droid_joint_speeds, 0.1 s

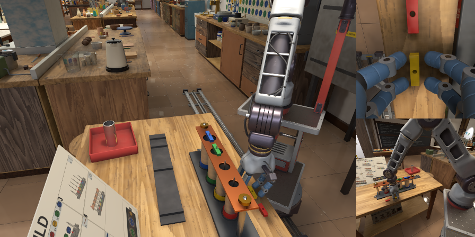R joints -11 38 110 0 32 56, 779 96 21, 0 0 -100, 70 -71 0, 21, tips 19 -18 146, 18 18 147, -18 19 146, -18 -17 147. Torso joints 445. Base. Camera 1343 219 572, -71 -51 -48, -57 82 -2

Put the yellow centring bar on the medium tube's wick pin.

[0.00, 0.01, 0.00, 0.00, -0.01, 0.00, 0.92, 0.000, 0.017, 0.000, 0.000, -0.017, 0.000, 0.000, -0.017, 0.000, 0.000, 0.017, 0.000, 0.000, 0.000, 0.000, 0.00]
